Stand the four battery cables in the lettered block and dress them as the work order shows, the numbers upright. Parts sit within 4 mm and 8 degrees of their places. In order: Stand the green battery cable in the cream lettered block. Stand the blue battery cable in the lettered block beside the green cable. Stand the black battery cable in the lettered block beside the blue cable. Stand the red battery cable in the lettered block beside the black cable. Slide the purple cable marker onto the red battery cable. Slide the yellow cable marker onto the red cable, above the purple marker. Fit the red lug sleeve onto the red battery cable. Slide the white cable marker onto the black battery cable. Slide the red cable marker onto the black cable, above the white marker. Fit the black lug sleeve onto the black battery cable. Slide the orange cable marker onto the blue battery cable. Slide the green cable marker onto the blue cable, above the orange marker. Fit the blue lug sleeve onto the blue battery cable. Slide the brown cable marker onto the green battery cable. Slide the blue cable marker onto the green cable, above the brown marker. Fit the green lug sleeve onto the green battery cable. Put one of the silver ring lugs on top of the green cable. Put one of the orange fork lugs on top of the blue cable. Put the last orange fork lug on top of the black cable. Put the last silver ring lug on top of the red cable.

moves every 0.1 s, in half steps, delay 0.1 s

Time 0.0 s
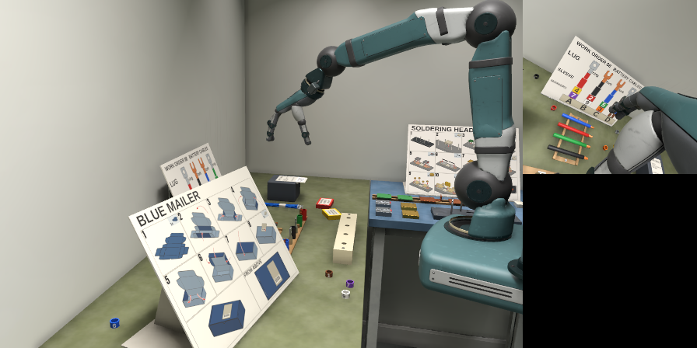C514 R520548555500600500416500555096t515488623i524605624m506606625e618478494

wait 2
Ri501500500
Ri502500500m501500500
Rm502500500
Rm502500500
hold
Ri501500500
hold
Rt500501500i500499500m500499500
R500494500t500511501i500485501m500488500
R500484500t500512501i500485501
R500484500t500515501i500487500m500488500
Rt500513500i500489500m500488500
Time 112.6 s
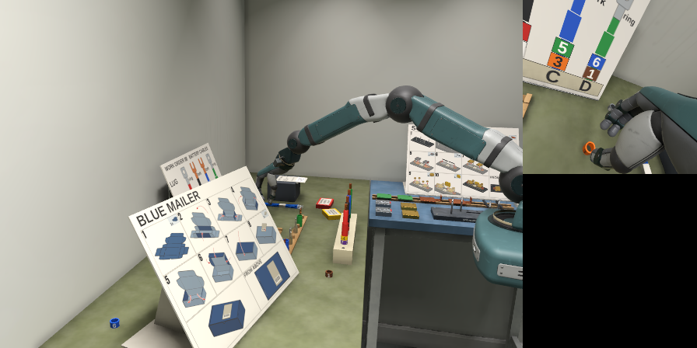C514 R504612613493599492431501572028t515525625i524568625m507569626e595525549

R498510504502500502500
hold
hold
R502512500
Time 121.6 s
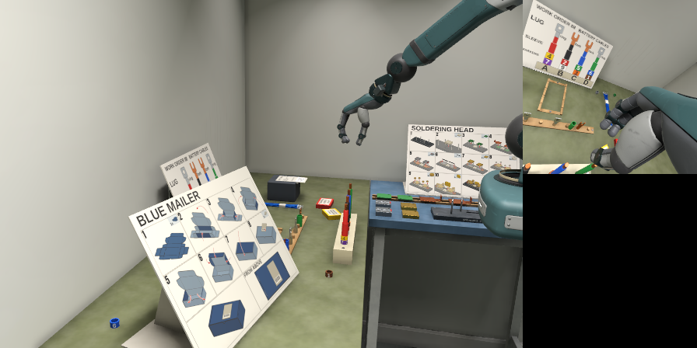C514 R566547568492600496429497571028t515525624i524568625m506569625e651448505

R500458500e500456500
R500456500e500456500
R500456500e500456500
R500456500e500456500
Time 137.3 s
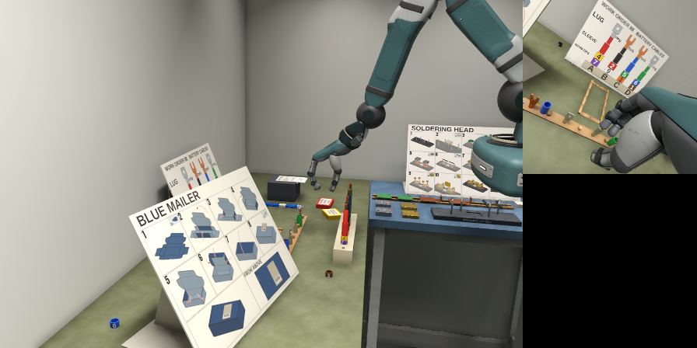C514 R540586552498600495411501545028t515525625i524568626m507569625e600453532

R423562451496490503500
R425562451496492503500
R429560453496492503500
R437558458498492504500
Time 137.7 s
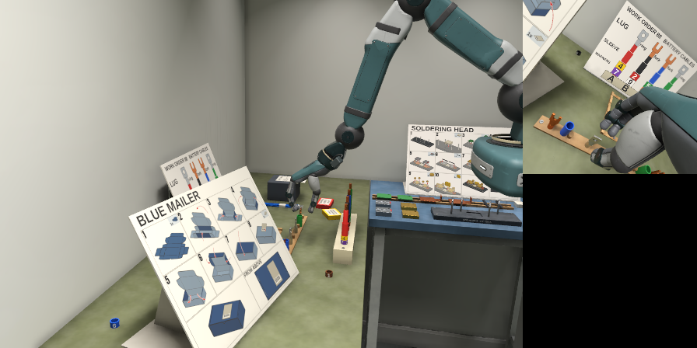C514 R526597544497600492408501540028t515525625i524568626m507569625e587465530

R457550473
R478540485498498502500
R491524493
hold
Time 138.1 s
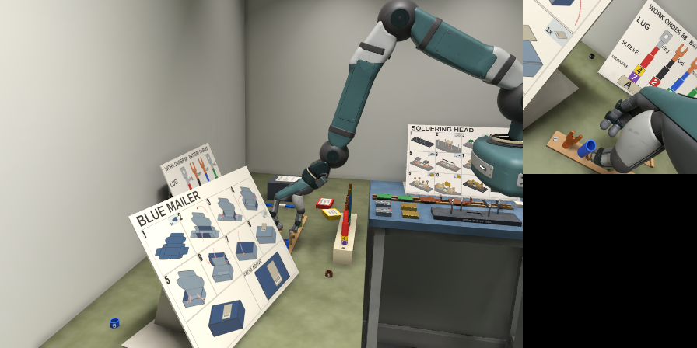C514 R518607539497599490407500537028t515525625i524568626m507569625e581474528

hold
hold
R502512500
R502526500
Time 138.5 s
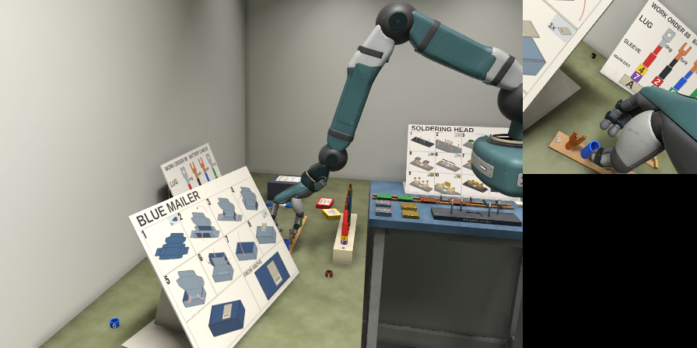C514 R518608538496599490407500537028t515525625i524568626m507569625e580475528

R500536502
R500538502t501507500i500494500m500495500
R500536500
R500528500t500507500i500494500m500495500
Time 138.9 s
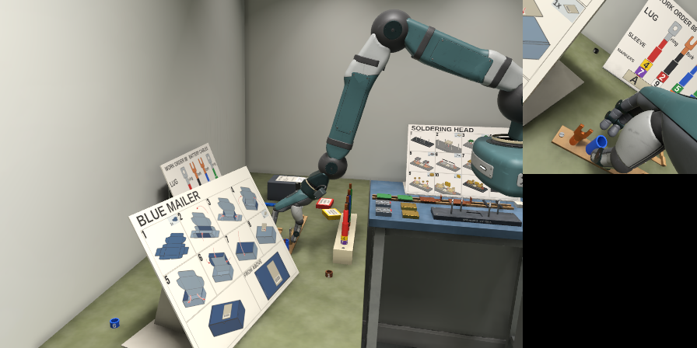C514 R518615538496599490407500537023t515528625i524566626m507566625e577481529

R500516500t500506500i500494500m500495500
Rt500505500i500494500m500495500
Rt500506500i500493500m500495500
Rt500503499i500497499m500499499
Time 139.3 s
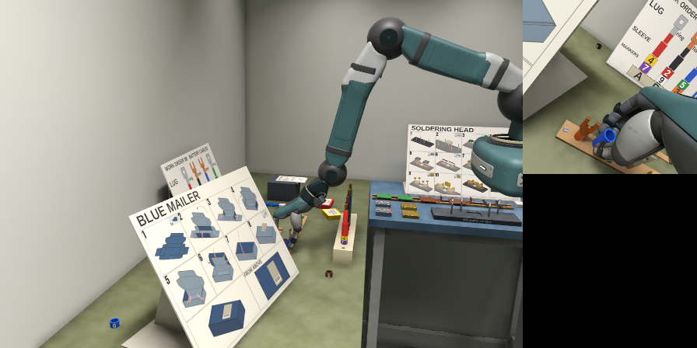C514 R518618538496599490407500537011t515534625i524559626m507561626e576483529

Rt501508497i499497498m500498498
Rt501512495i498496497m499496497
Rt501513496i498494498m499495498
hold
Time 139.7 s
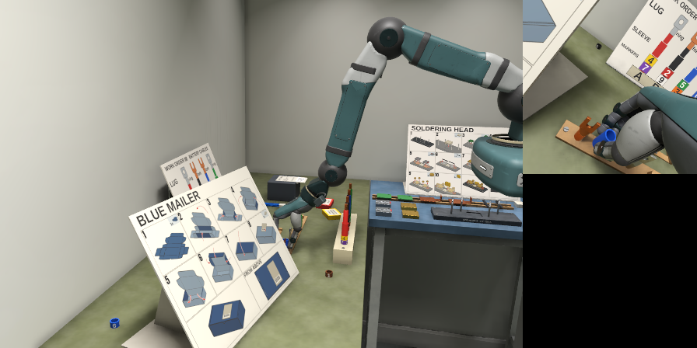C514 R518618538496599490407500537009t515536624i524559625m506561625e576483529

R500496500t501510497
R500480500m500494498
R504460502500500500500
R517436510500502500500
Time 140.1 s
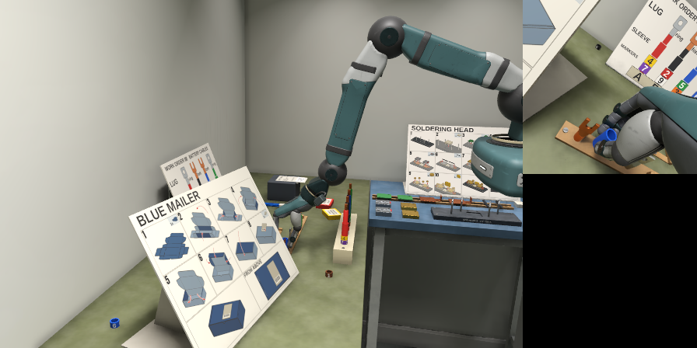C514 R518614539496599490407500537009t515536624i524559626m506560625e578479529

R534422520500506500500
R555424533500510500500
R571436543500514500500
R579446548500516500500
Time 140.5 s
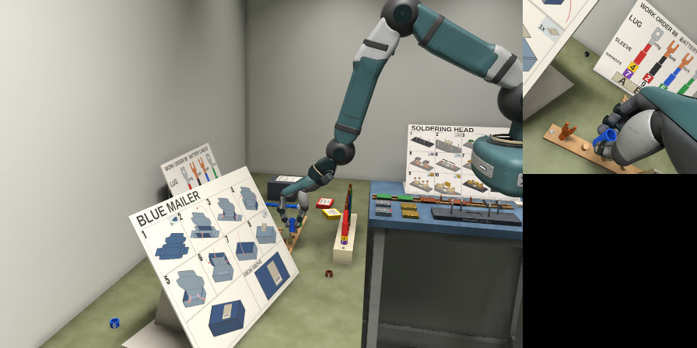C514 R527600543495599491409499542009t515535624i524559626m506560625e588464531

R581450550500516498500
R580450552500518498500
R582450552500518498500
R582450552500520498500
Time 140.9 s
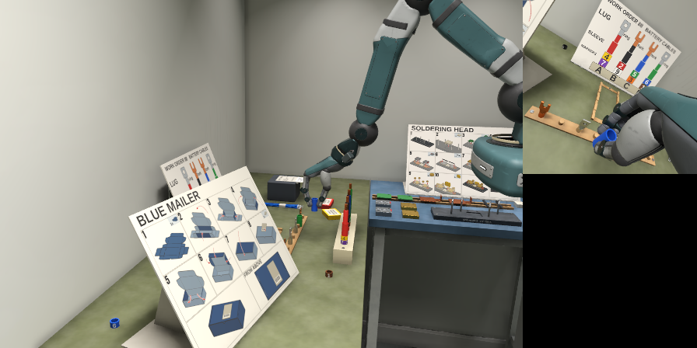C514 R546588555494599491416500555009t515535624i524559626m506560625e601453535

R582450552500520500500
R580452552500522500500
R575458547500520498500
R556480537500516498500
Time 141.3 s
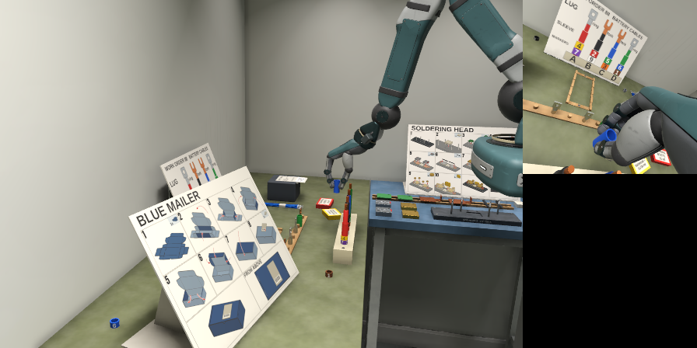C514 R562578564492599492425500567009t515535624i524559626m506560625e615444535

R535504524500510498500
R516510514
hold
hold
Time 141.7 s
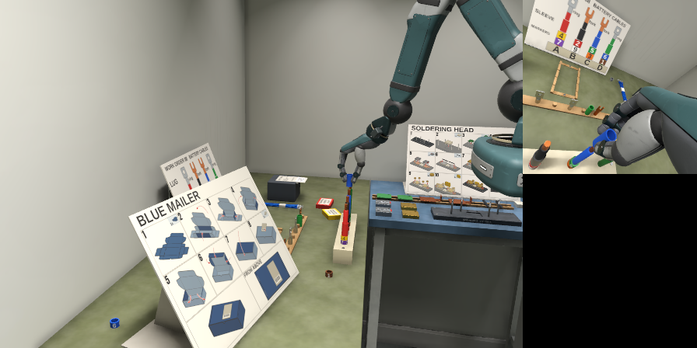C514 R566579567493599492428500570009t515535624i524559626m506560625e617443537

R502500502
hold
hold
hold
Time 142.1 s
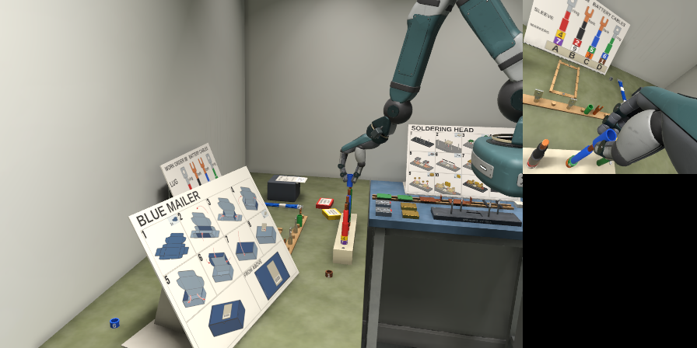C514 R567579568493599493428500570009t515535624i524559626m506560625e617444537

R500500502
hold
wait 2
R500508498
R498516496
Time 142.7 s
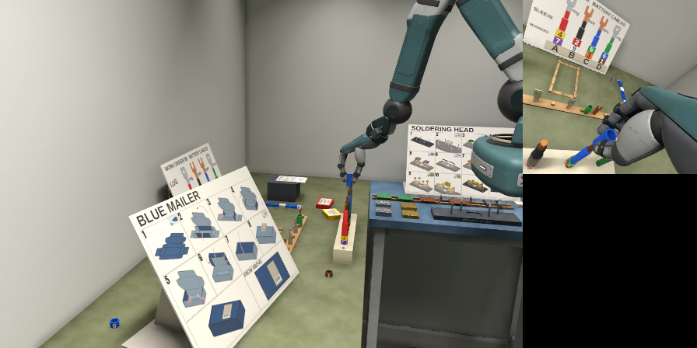C514 R567579568493599493428500570009t515535624i524559626m506560625e616444537

R498520498
R500520500
R500522500502498500500
R500528500
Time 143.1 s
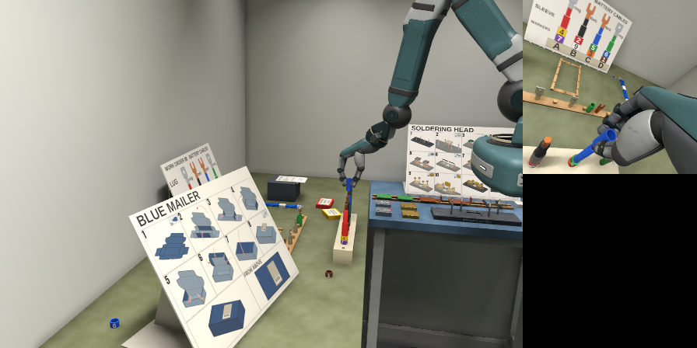C514 R566584567493599493428500569009t515535624i524559626m506560625e612447540

R500540498502498500500t500511497m500495498
R500550498502498502500
R500562500504498502500
R500568500504496500500t500508497i499495498m500496498
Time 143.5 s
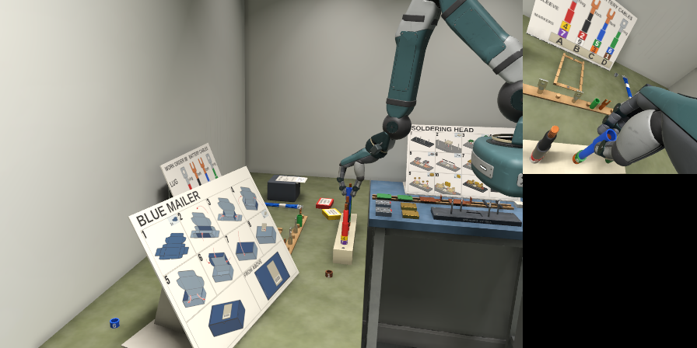C514 R566594567492600495427498568009t514535625i524558626m506560625e604455546

R500558500t500503499i500499499m500499499
R500542500502498500500t500499500i500501500m500501500
R502522500t501497500i500504500m500503500
Rt501495500i500505500m500505500
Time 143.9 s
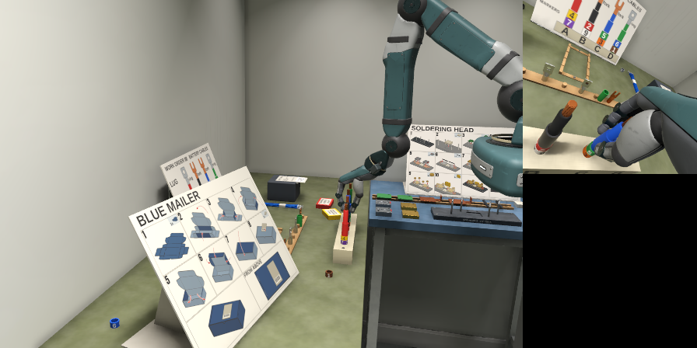C514 R566603567492600496426497567013t514533625i524560626m506562625e598464550

Rt501490500i500510500m500510500
R500500500t501493500i500508500m500506500
Ri500504500m500502500
Rt500499500
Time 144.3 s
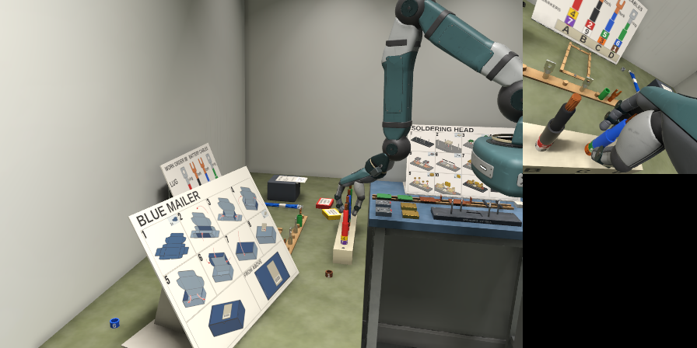C514 R566603567492600496426497567029t515526625i524569625m506570625e598464550

hold
hold
hold
R500498498
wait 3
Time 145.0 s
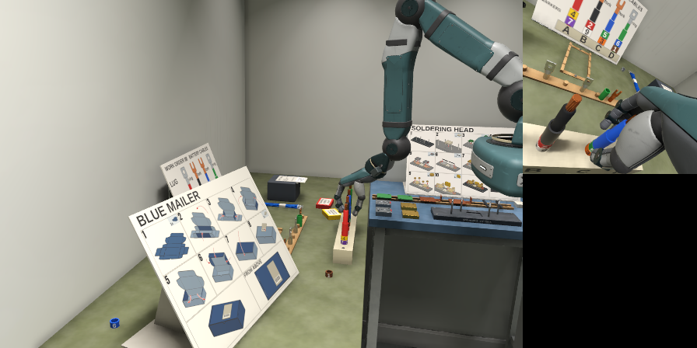C514 R566603567492600496426497567029t515525625i524569625m506568625e598464550

R500478500
R500452500
R500422500
R500400500
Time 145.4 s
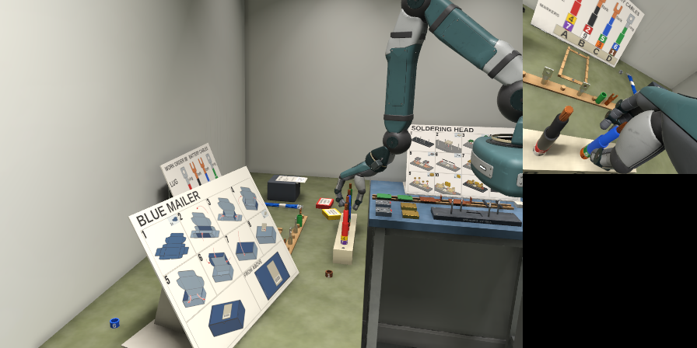C514 R566594567492600496426497567029t515525625i524568625m506568625e604456546

R500388498
R499390492
R488406468498492500500
R477430441498484500500
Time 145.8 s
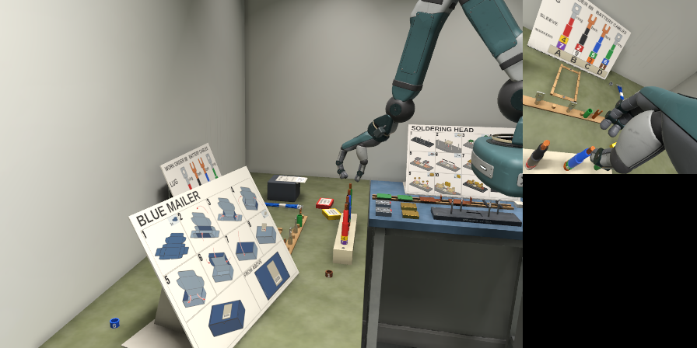C514 R565570563492600495423497564029t515525625i524568625m506568625e622440532

R466474417498476500500
R461514403498472500500
R459542401498472500500
R459554401498472500500
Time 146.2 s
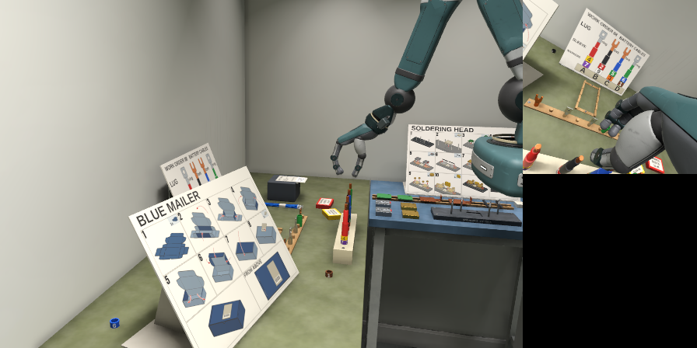C514 R558573544494600493413498548029t515525625i524568625m506568625e619439525

R461558401498472500500
R463560401498474500500
R463562403498474500500
R463566403498474500500
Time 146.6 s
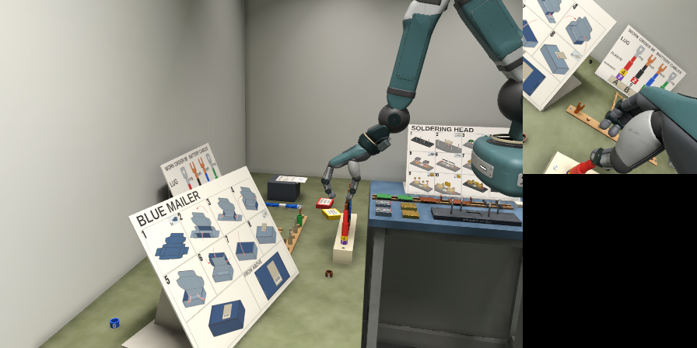C514 R550585525496600492405499530029t515525625i524568625m506568625e604447521

R465572407498476500500
R470580416498480500500
R474588430498484500500
R480592445498488500500
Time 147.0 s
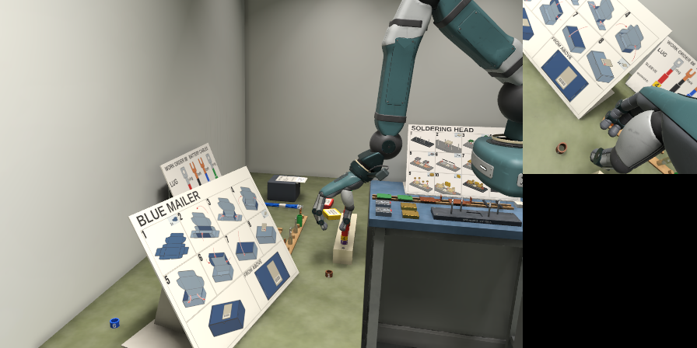C514 R545600511498600490402500518029t515525625i524568625m506568625e588461514

R488578464
R496558481
R501530494500498502500
hold
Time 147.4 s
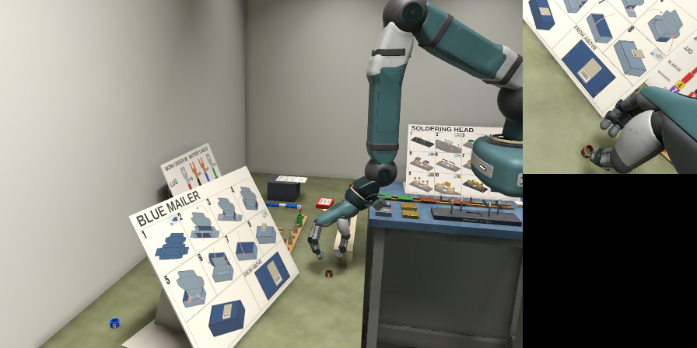C514 R544612506498599490401500515029t515525625i524568625m506568625e579472511

R500500500500500500500
hold
hold
R500512500
R500524500
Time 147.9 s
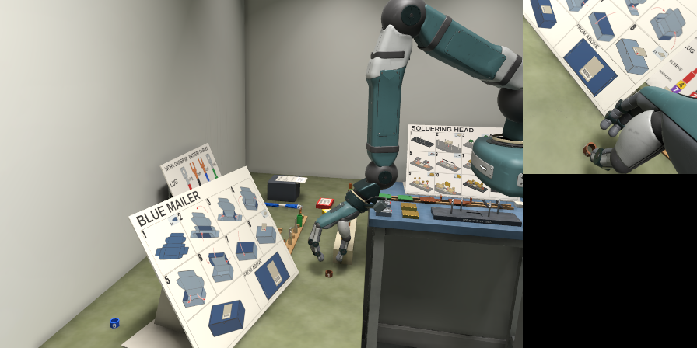C514 R544614506498599490401500515029t515525625i524568625m506568625e579473511

R498534500
R498538500t500506500i500495500m500495500
R500534500
R502526500t500506500i500495500
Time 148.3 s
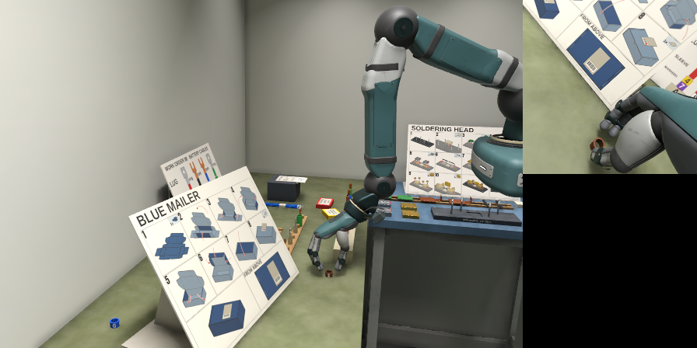C514 R543621506499599490401500515020t515530625i524564625m506564625e575480511

R502516500t500505500i500495500m500495500
Rt500505500i500495500
Rt500505500i500494500m500496500
Rt500500499i500496500
